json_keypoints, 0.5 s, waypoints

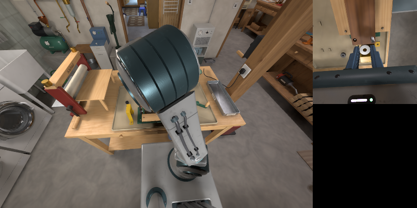R 418 220 238, 0 1 -100, -100 -1 0, 23. Base. Camera -4 144 741, 59 -4 -81, -7 -100 0
{"arm": {"points": [417.5, 218.6, 357.6, 439.0, 219.9, 237.7, 396.3, 219.7, 237.6]}, "base": [0.0, 0.0, 0.000]}

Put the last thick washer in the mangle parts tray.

{"arm": {"points": [535.7, 297.1, 213.3, 545.8, 298.5, 93.3, 525.8, 298.3, 93.3]}}
